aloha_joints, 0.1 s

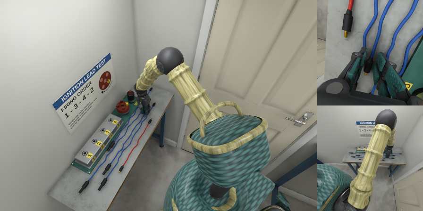R joints 127 -4 -3 96 4 -38 -118, 763 -227 23, -11 -5 -99, 89 43 -12, 26. Torso joints 669. Base. Camera 32 272 1129, 49 -42 -76, -62 -78 3
[2.215, -0.076, -0.061, 1.670, 0.068, -0.658, -2.057, 0.23, 0.669, 0.000, 0.000, 0.000]

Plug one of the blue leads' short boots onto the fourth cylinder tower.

[2.215, -0.075, -0.061, 1.669, 0.068, -0.658, -2.057, 0.00, 0.669, 0.000, 0.000, 0.000]
